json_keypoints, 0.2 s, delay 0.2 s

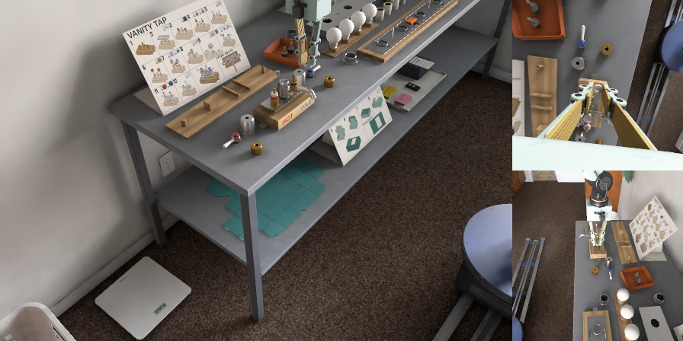R 831 336 960, 0 0 -100, -100 0 0, 23. Base. Camera -37 1519 1842, 50 -52 -69, -75 -66 -5
{"arm": {"points": [831.0, 336.7, 1079.7, 852.1, 336.2, 959.7, 809.4, 336.3, 959.8]}, "base": [0.0, 0.0, 0.000]}

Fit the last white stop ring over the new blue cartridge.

{"arm": {"points": [845.7, 388.2, 1073.5, 864.6, 388.2, 953.5, 826.6, 388.3, 953.5]}, "base": [0.0, 0.1, 0.000]}
